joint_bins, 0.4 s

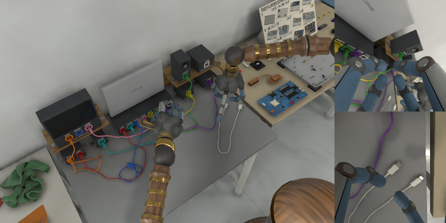R joints 40 77 -99 93 -104 81 21, 710 -175 70, 0 0 -100, -83 -56 0, 28, tips 0 -24 163, 145 0 159, 0 23 163, -146 0 158. L joints 76 52 -103 118 31 -23 -142, 746 141 199, 78 -58 -25, 38 11 92, 25, tips 0 23 179, 22 0 179, 0 -22 179, -22 1 179. Torso joints 352. Base. Camera 87 530 1184, 52 -30 -80, -56 -83 -5

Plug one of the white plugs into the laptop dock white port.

128 124 124 121 125 123 124 37 128 128 128 128 128 128 128 128 128 128 128 128 128 128 128 128 128 128 128 32 128 128 128 128 128 128 128 128 128 128 128 128 128 128 128 128
